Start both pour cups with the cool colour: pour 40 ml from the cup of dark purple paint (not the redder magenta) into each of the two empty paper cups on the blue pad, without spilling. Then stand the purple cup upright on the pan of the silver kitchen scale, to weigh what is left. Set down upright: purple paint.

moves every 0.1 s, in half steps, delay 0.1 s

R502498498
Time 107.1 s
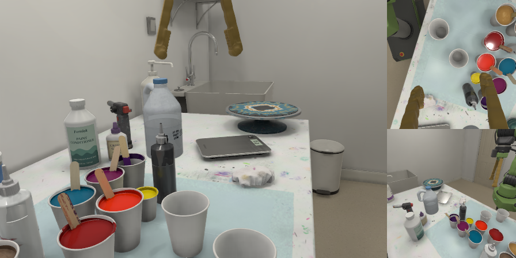C517 R502509358499600500402500478096e631413304

hold
R500500498
Re471486510
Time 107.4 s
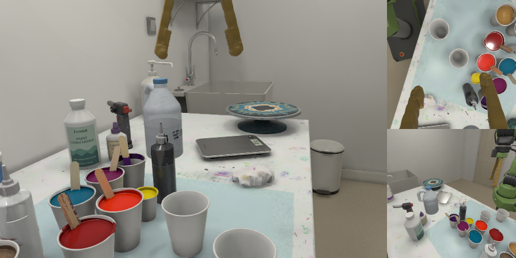C517 R502509358500600500402500478096e631413304

R499500496e471478510
Re469472510
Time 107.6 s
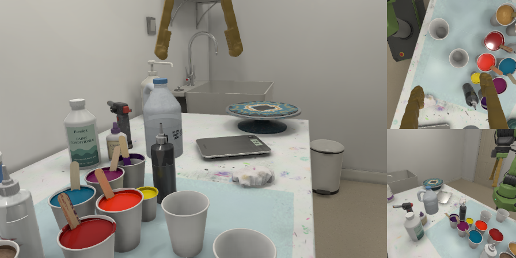C517 R502509358500600500402500478096e631412304

Re467472510
Re465466513
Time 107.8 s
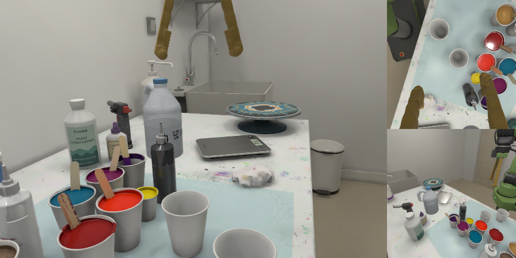C517 R502509358500600500402500478096e630410304

Re463464513
Re461460513
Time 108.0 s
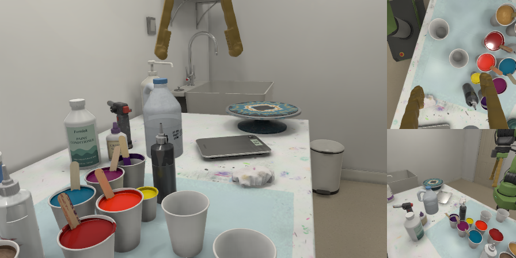C517 R502509358500600500402500478096e629406305

Re460458515
Re458456516
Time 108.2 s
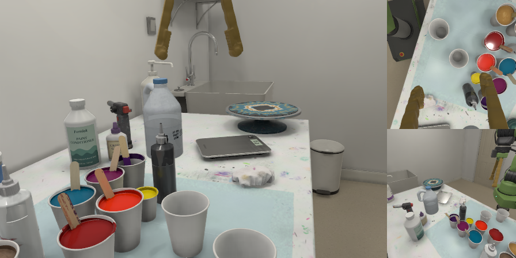C517 R502509358500600500402500478096e628403305

Re458456516
Re458456518
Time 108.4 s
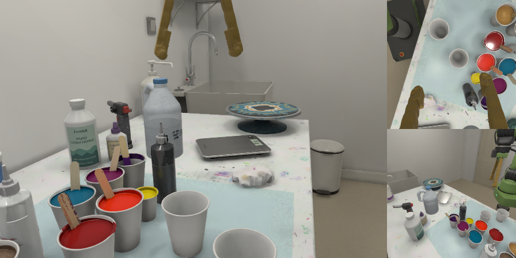C517 R502509358500600500402500478096e627398306

Re456456518
Re454458518
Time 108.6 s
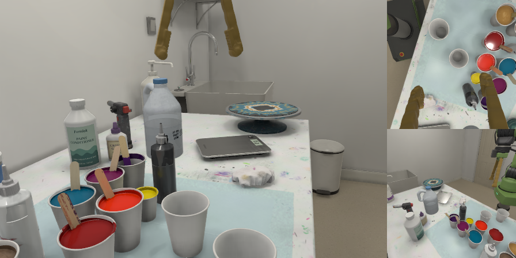C517 R502509358500600500402500478096e625393307

Re454458518
Re454458520
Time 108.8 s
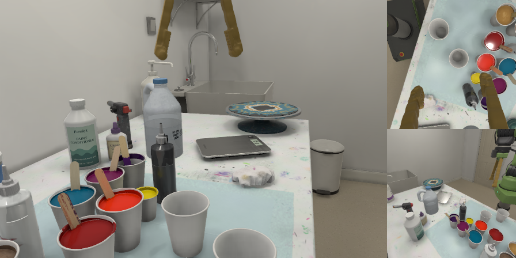C517 R502509358500600500402500478096e623389307

Re452458520
Re454464520
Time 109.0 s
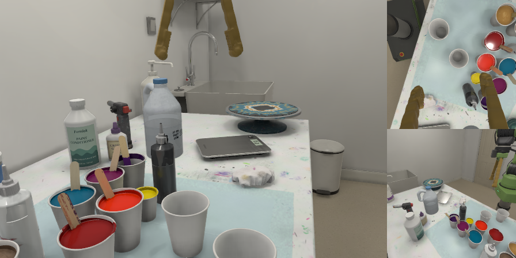C517 R502509358499600500402500478096e620384308

Re458472518
Re462478517
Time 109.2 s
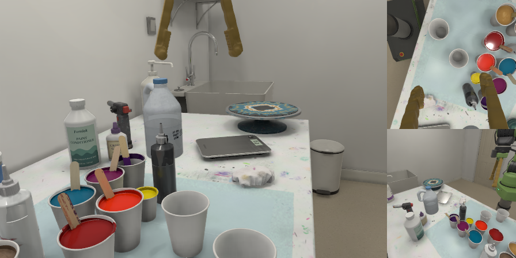C517 R502510358499600500402500478096e618380309

R500496498e464482517
Re468488514
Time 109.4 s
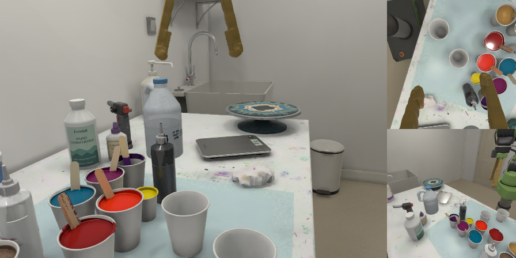C517 R502510358500600500402500478096e616378310

R501496496
hold
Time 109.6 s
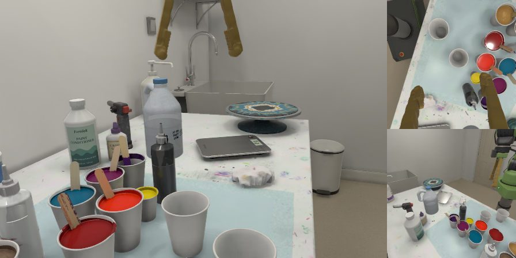C517 R502509358500600500402500478096e615376310

hold
hold
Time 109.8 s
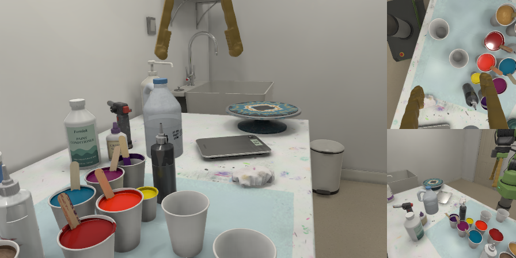C517 R502509358500600500402500478096e615376310

R500498500
R505496507
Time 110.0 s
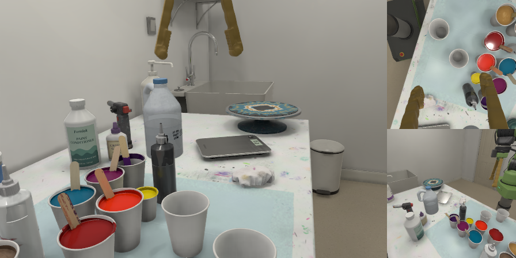C517 R502509358500600500402500478096e615376310

R513494519
R525492539498500500500
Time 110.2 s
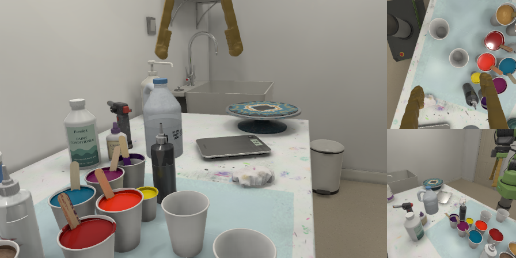C517 R502509359500600500402500478096e616376310

R536490558
R546486577498500498500
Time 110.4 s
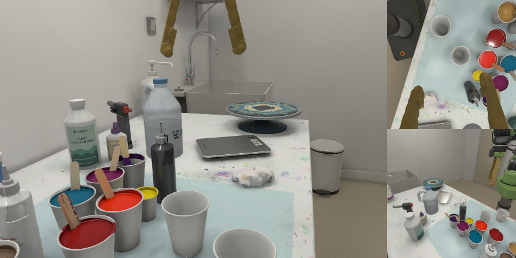C517 R504509363499600499402499478096e616376310

R550484586498500498500
R549486596498500498500
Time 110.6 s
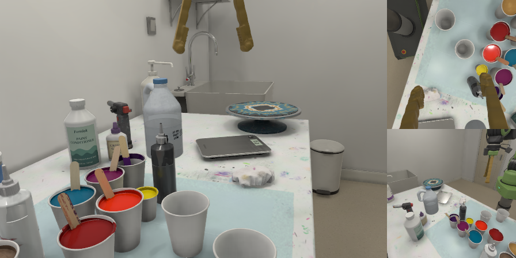C517 R509508371500600498402499478096e618376310

R540490602496498499500
R508502596494498497500
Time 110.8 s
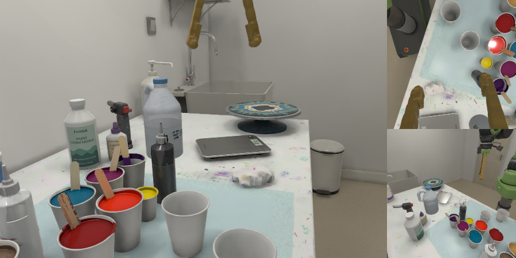C517 R514506381500600496402499478096e618376311

R473514588489498495500
R437526573485498494500
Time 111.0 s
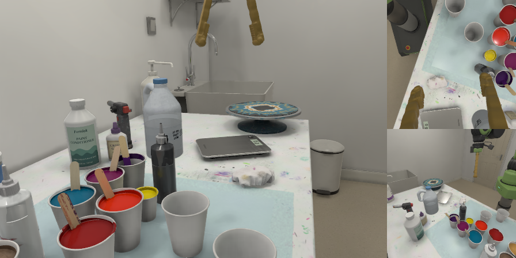C517 R516506391500600493403499477096e614376315

R414534554485498494500
R404538537485498494500
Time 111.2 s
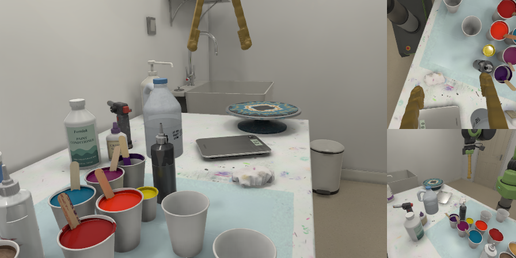C517 R511509399502599487403499477096e604378324

R401538531485498494500
R401536533483498496500
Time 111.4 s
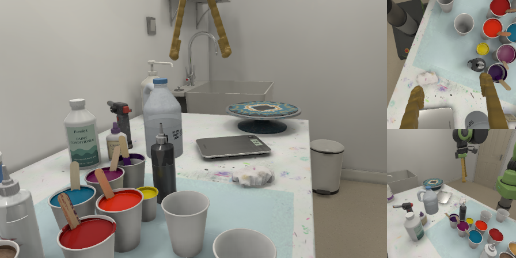C517 R501513404505598482403500476096e592382333

R399536533483498496500
R403536531484498498500
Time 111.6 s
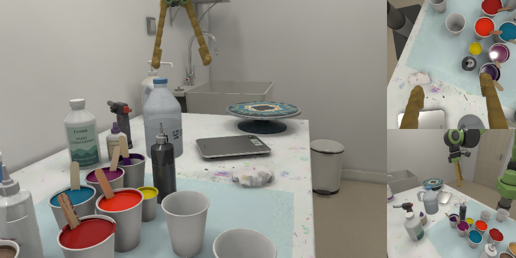C517 R490517407507597476403501475096e582388341

R403538531484498498500
R405544529483498496500
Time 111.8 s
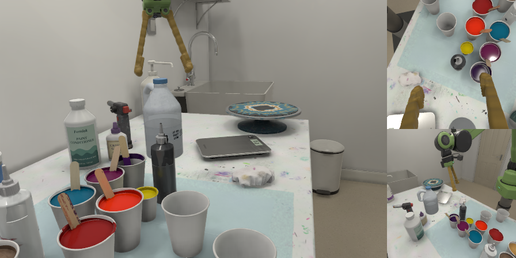C517 R480521411509595470403501474096e572395349

R408552522483498496500
R422568508486498498500
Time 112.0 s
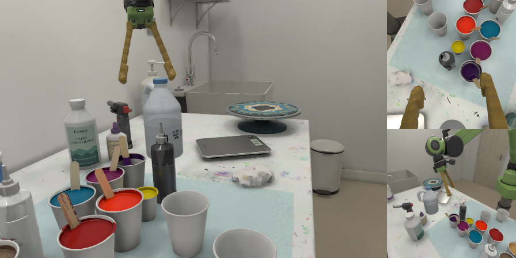C517 R470526414511593464404501473096e562403356

R442580491490498499500
R469582478494500501500
